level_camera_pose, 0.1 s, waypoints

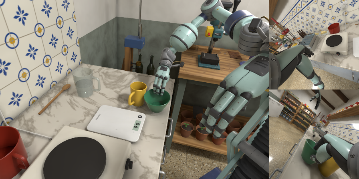R 152 504 716, -16 89 -42, -30 -45 -84, 0, tips 16 39 124, 22 52 125, 4 52 125, -12 58 121. L 203 247 279, 0 100 0, 87 0 50, 96, tips 15 12 123, 21 -106 124, 4 -106 125, -13 -107 122. Camera 567, 3 56 83, 100 -5 0
R538626429484589458470455416000t500500500i500500500m500500500r500500500 L551562320500600500587500550096t500500500i500500500m500500500r500500500

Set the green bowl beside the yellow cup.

R538627429485590459470457415000t499516494i498490495m501495497r500498499
